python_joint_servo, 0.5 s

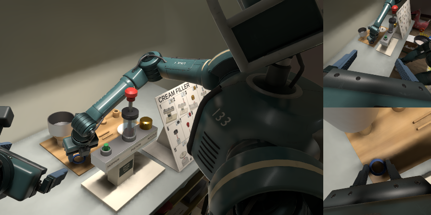R joints 75 37 -109 83 -124 68 111, 533 -270 38, 25 -30 -92, -76 -65 1, 49. L joints 52 40 -26 103 -75 87 -55, 458 119 374, 1 -83 -56, -96 15 -24, 110. Torso joints 450. Base. Camera 209 496 761, 4 -85 -52, -99 -11 10
right.servo_j([1.316, 0.642, -1.894, 1.453, -2.162, 1.193, 1.929])
right.gripper.move(0.049)
left.servo_j([0.912, 0.702, -0.460, 1.793, -1.309, 1.521, -0.959])
left.gripper.move(0.110)
torso.move(0.450)
base.move(0.000, 0.000, 0.000)

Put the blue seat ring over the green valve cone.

right.servo_j([1.518, 0.747, -1.842, 1.731, -2.084, 1.400, 2.012])
right.gripper.move(0.047)
